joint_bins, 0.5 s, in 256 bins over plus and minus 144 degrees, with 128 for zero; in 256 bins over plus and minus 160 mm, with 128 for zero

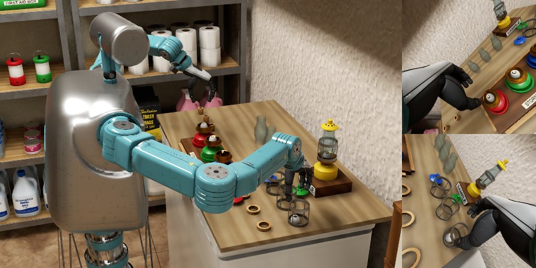R joints 88 58 -82 97 83 -53 3, 562 -260 118, 0 0 -100, 81 58 0, 69, tips 15 4 124, 21 89 125, 4 89 126. L joints 131 77 -108 137 74 -73 58, 418 280 221, 0 0 -100, -100 9 0, 42, tips 15 -18 124, 21 -75 125, 4 -75 126. Torso joints 295. Base. Camera -33 -1480 957, 22 87 -44, 97 -26 -2

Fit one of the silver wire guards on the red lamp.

127 128 128 126 130 129 125 184 128 128 128 128 128 128 128 128 128 128 128 128 128 128 128 128 112 128 128 128 128 128 128 128 128 128 129 128 128 128
